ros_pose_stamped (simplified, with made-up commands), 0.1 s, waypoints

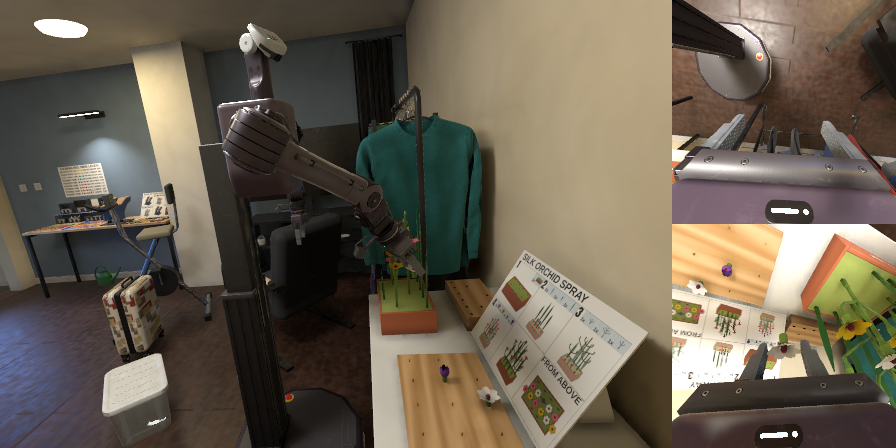R 451 -235 269, 51 21 -83, -38 93 0, 47. L 46 364 210, 0 0 -100, 0 100 0, 110. Base. Camera 310 -1070 614, -7 97 -24, 99 4 -10
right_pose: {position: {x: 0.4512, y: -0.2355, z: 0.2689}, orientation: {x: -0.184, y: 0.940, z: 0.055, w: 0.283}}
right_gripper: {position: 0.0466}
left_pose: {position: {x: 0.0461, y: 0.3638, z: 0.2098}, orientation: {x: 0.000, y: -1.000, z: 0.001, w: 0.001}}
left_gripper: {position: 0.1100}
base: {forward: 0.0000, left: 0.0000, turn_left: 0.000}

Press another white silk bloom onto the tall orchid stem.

right_pose: {position: {x: 0.4769, y: -0.1343, z: 0.3689}, orientation: {x: -0.306, y: 0.912, z: 0.087, w: 0.261}}
right_gripper: {position: 0.0366}
left_pose: {position: {x: 0.0462, y: 0.3640, z: 0.2098}, orientation: {x: 0.000, y: -1.000, z: 0.001, w: 0.001}}
base: {forward: 0.0000, left: 0.0000, turn_left: 0.001}
